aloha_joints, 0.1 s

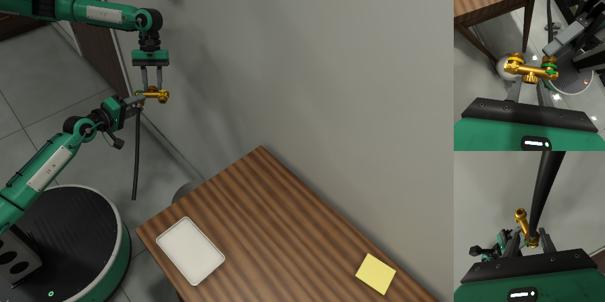R joints -24 9 -18 124 -26 -24 -49, 478 -148 124, 96 16 -22, -25 21 -95, 42. L joints 58 7 -71 73 -96 83 -69, 548 -113 124, -33 -39 -86, -79 61 3, 33. Torso joints 705. Camera 183 -947 891, 39 48 -78, 77 -63 0
[1.006, 0.119, -1.231, 1.268, -1.675, 1.449, -1.205, 0.30, -0.413, 0.155, -0.311, 2.163, -0.450, -0.417, -0.858, 0.38, 0.705]

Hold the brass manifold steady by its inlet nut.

[1.004, 0.119, -1.229, 1.267, -1.672, 1.450, -1.209, 0.16, -0.484, -0.054, -0.173, 2.040, -0.757, 0.012, -0.936, 0.38, 0.705]
